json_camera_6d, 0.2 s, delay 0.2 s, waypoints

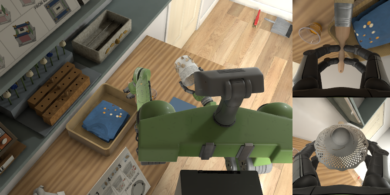R 249 -110 1779, -42 -80 44, 77 -57 -29, 112, tips 18 -65 147, 18 63 147, -18 64 147, -18 -62 147. L -71 -24 1855, -20 33 92, -88 36 -32, 6, tips 19 12 130, 18 -10 130, -18 -13 130, -18 14 130. Base. Camera 1606, 3 -62 -78
{"right": {"position": [0.249, -0.110, 1.779], "rotation": [-0.481, -0.214, -0.850, 0.770, -0.567, -0.293], "gripper": 0.112, "thumb": [0.018, -0.065, 0.147], "index": [0.018, 0.063, 0.147], "middle": [-0.018, 0.064, 0.147], "ring": [-0.018, -0.062, 0.147]}, "left": {"position": [-0.071, -0.024, 1.855], "rotation": [0.433, 0.874, -0.220, -0.879, 0.355, -0.318], "gripper": 0.006, "thumb": [0.019, 0.012, 0.130], "index": [0.018, -0.010, 0.130], "middle": [-0.018, -0.013, 0.130], "ring": [-0.018, 0.014, 0.130]}, "base": [0.000, 0.000, 0.000]}

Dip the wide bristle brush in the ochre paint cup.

{"right": {"position": [0.249, -0.111, 1.778], "rotation": [-0.479, -0.212, -0.852, 0.771, -0.565, -0.293], "gripper": 0.097, "thumb": [0.017, -0.038, 0.150], "index": [0.020, 0.021, 0.148], "middle": [-0.016, 0.021, 0.148], "ring": [-0.016, -0.026, 0.148]}, "left": {"position": [-0.072, -0.024, 1.855], "rotation": [0.432, 0.874, -0.221, -0.880, 0.355, -0.316], "gripper": 0.000, "thumb": [0.018, 0.005, 0.125], "index": [0.018, 0.001, 0.124], "middle": [-0.018, 0.001, 0.123], "ring": [-0.018, -0.002, 0.120]}, "base": [0.000, 0.000, -0.001]}
